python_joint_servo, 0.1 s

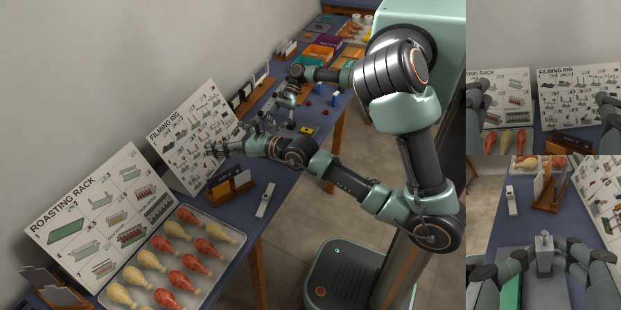R joints 10 10 71 62 -82 -7, 481 -131 129, 9 78 -62, 100 -9 3, 13, tips 0 -14 144, 12 16 146, -12 16 146. L joints -36 10 139 0 -23 92, 453 238 383, 98 -7 -18, -10 -99 -11, 126, tips 0 75 145, 12 -74 147, -12 -74 147. Torso joints 930. Base. Camera 16 807 1000, 43 -58 -69, -85 -51 -11
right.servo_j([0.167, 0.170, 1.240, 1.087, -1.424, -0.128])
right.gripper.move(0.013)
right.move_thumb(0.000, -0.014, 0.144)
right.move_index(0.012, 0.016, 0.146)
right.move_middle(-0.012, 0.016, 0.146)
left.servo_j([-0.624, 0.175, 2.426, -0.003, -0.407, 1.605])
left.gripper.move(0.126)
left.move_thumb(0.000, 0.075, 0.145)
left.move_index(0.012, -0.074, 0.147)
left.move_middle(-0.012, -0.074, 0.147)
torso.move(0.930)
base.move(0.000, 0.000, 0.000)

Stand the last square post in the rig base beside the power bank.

right.servo_j([0.168, 0.169, 1.228, 1.087, -1.418, -0.137])
right.gripper.move(0.000)
right.move_thumb(0.000, 0.016, 0.126)
right.move_index(0.012, -0.011, 0.132)
right.move_middle(-0.012, -0.012, 0.131)
